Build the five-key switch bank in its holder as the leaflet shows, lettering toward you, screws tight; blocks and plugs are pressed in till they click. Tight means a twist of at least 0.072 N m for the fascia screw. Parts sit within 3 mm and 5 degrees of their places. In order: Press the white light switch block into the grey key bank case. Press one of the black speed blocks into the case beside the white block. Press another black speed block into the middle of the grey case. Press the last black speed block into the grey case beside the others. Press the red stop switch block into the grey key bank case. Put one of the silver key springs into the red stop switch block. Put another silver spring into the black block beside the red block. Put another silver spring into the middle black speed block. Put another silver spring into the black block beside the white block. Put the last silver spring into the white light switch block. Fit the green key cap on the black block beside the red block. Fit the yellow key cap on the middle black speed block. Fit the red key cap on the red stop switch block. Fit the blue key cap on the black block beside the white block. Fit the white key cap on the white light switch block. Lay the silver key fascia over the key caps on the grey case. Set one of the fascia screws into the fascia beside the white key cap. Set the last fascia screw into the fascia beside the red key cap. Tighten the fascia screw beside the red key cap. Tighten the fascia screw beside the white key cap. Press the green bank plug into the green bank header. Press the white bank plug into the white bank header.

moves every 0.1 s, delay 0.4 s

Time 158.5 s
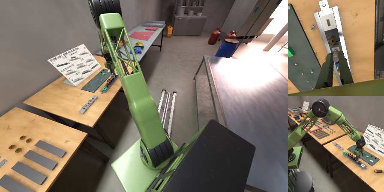C547 R414659471500600500595500469015e454517396

R500505500
R500507500500500501500
R500506500
R500503500
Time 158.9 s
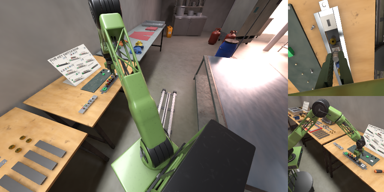C547 R414659471500600500595500469015e454517396

R500502500
hold
hold
hold
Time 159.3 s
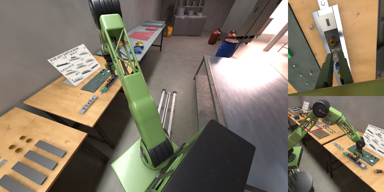C547 R414661471499600500595501469015e454518397

R500500500500500500537
hold
hold
hold
hold
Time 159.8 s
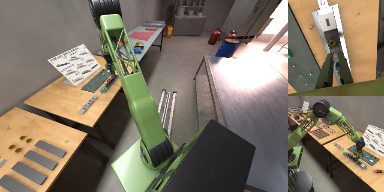C547 R414662471499600500595501469015e454518397

hold
hold
hold
R498499496
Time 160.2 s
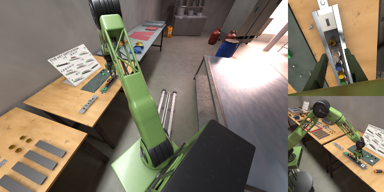C547 R414662471499600500595501469050e454518397

R496499490
R491498479
R486498466
R482497456
R480496451
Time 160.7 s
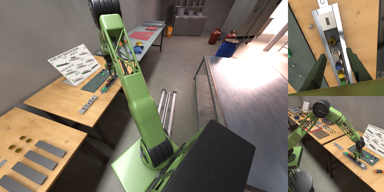C547 R414662470499600500595501469052e454518396

R480496450
R480497449
R479499449
R479502449
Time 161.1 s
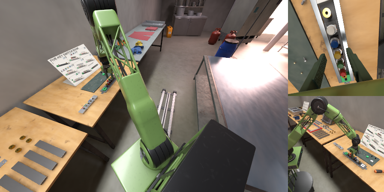C547 R407661455499600501595501469052e450513389

R479504450
R480504450499500499500
R479505450
R479505450
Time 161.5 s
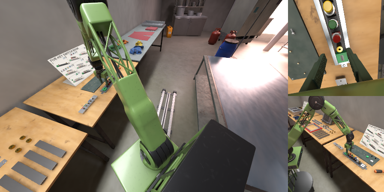C547 R398660433499600501595501469052e444507377

R480505450
R480505449
R480506451
R481507454
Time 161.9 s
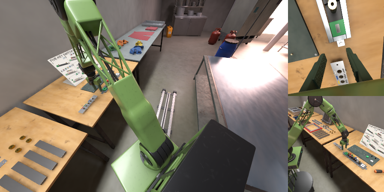C547 R388662409500600500595500469052e435503363

R484507462
R489506473
R494504485
hold
